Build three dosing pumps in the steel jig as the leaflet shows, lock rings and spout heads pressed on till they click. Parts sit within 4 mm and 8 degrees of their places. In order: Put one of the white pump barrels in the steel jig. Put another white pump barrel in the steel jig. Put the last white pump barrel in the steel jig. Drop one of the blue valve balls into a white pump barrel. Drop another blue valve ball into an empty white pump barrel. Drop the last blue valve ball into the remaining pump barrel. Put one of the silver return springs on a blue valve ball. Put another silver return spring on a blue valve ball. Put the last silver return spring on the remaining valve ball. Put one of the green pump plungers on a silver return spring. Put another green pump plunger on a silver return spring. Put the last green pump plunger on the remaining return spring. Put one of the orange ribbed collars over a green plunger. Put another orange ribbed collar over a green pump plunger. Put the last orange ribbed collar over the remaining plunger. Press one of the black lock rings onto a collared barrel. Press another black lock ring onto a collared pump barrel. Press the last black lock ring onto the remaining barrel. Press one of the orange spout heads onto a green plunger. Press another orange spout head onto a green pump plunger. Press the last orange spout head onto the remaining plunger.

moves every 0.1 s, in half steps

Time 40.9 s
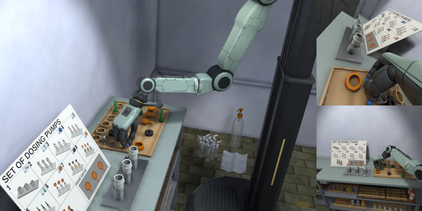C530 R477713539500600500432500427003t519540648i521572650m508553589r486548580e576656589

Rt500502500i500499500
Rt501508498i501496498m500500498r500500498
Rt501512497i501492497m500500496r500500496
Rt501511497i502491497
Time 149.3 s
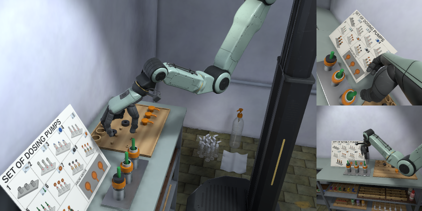C530 R474675510499600500402499481061t519516648i531596650m508596650r487548580e569648569

R495518607501518498500
R495520604501518498500
R496524603503516500500
R496526603502516501500
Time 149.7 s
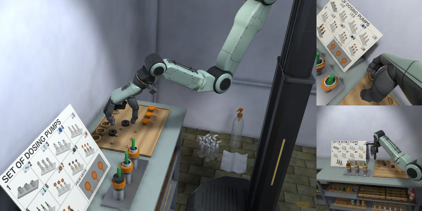C530 R473679533500600500400500493061t519516648i531596650m508596650r487548580e574653579

R495530600500516500500
R495534600501516498500
R495536600503516500500
R495540597502516501500
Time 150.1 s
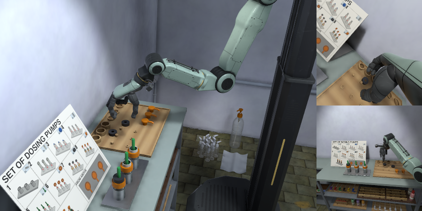C530 R472686555500600500400500506061t519516648i531596650m508596650r487548580e579656587

R495544593500516500500
R498552589500516500500
R497556584502516501500
R497558566502514501500
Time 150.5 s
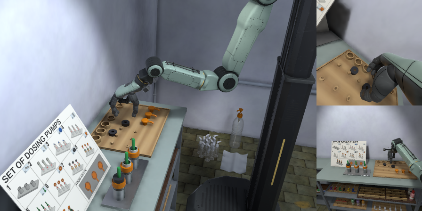C530 R472697575500600499402500518061t519516648i531596650m508596650r487548580e584658593

R498554545502510501500
R499544526502506501500
R499530512
R500514503
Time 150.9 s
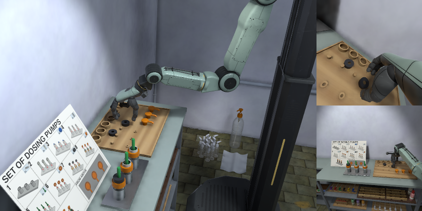C530 R471707582500600500403500523061t519516648i531596650m508596650r487548580e586659595

R501504498500500500500
R501500498
hold
R500502500t500502500i500498500m500498500
R500510500t500505500i500495500m500495500
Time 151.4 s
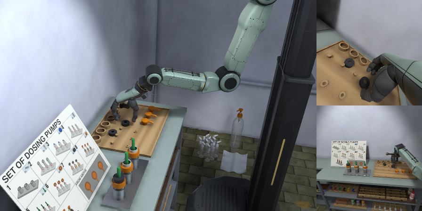C530 R471708582500600500403500523059t519517648i531595650m508595650r487548580e586659595

R500520500t500505500m500495500
R500520500t500505500i500495500m500495500
R500516500t500504500i500495500m500495500
R500512500t500504500i500495500m500495500
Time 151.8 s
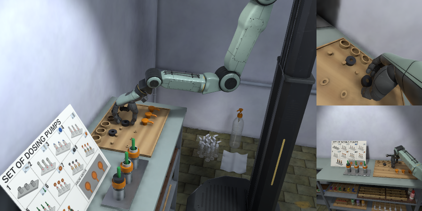C530 R471712582500600500403500523046t519523648i531588650m508588650r487548580e587659595

R500506500t500503500i500495500m500495500
R500502500t500504500i500496500m500495500
Rt500504500i500495500m500495500
Rt500504500i500496500m500495500
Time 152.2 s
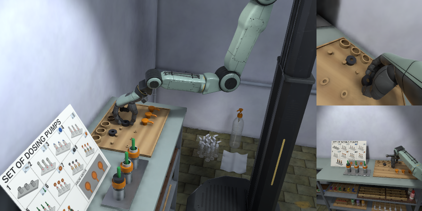C530 R471713582500600500403500523037t520527649i531583650m508582650r487548580e587659595

Rt500504500i500495500m501494500
Rt500499500i500495500m501499500
Rt500503500i500499500m500498499
Rt501510498i499498499m499496498r500500497
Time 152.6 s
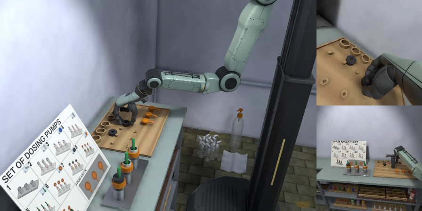C530 R471713582500600500403500523034t519527649i531579650m508579650r487548580e587659595

Rt501517496i499496498m499494497r500500496
Rt501516496i499494498m500493497
Rt501515497i499492498m500492497r500500496
R500496500
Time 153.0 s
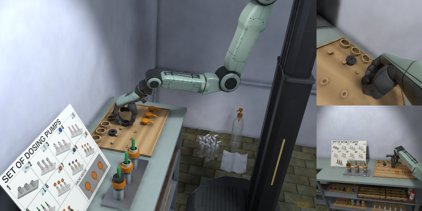C530 R471713582500600500403500523031t520530648i531580650m508579650r487548574e587659595

R501478496r500500497
R501456488m500492498r500501497
R504440466
R506432443t500515497r500501497
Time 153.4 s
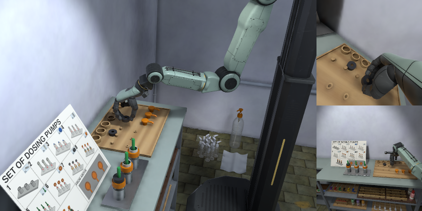C530 R472702577499600500403499523031t520529648i531580650m508579650r487549571e586659594

R507434424
R508440413r500501497
R508446405
R508452403
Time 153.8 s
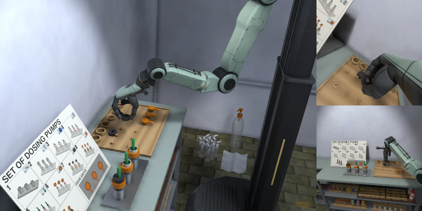C530 R474690557499600500403499523031t520529649i531579650m508579650r487550568e582657588

R509456401r500501499
R510460399
R510462399
R511466398
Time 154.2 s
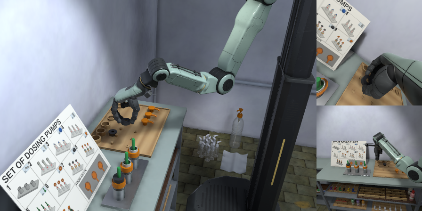C530 R476682538499600500403499523031t520529649i531579650m508579650r487551567e576654578

R510468397
R510470397
R511474395
R511478395
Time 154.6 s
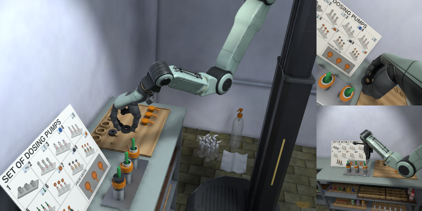C530 R478675512500600500403500523031t520529649i531579650m508579650r487551567e570648565

R511482395
R510488397
R509498408
R509508425
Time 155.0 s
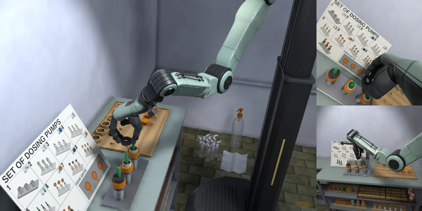C530 R480673493500600500403500523031t520529649i531579650m508579650r487551567e566639551

R505516452
R503518475
R501512491
hold
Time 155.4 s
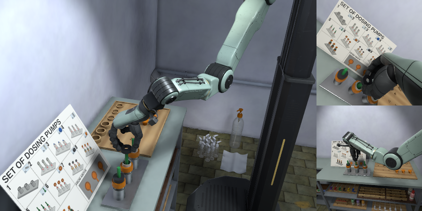C530 R481676485500600500403500523031t520529649i531579650m508579650r487551567e566636547

hold
hold
R500512500501500498500
R500522500504500498500
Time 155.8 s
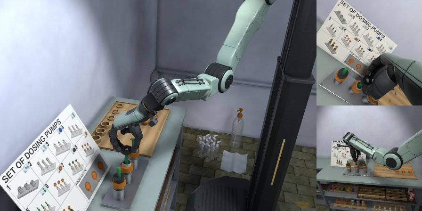C530 R481677485500600500403500523031t520529649i531579650m508579650r487551567e566636547

R500524500
R498520499
R500524500
R502530501
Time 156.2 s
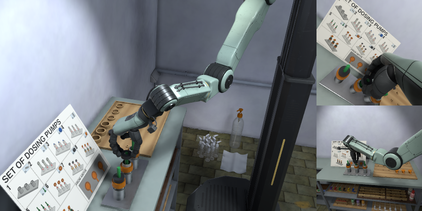C530 R481684485501600502403500523031t520529649i531579650m508579650r487551567e566636547

R502532501
R500530500
R500526500
R499520502
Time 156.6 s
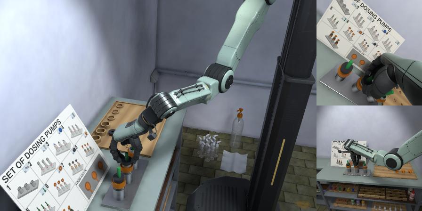C530 R481690485501600502403500523031t520529649i531579650m508579650r487551567e567637548

hold
hold
hold
hold
R500504500t501525493i499489497m499488495r500500501
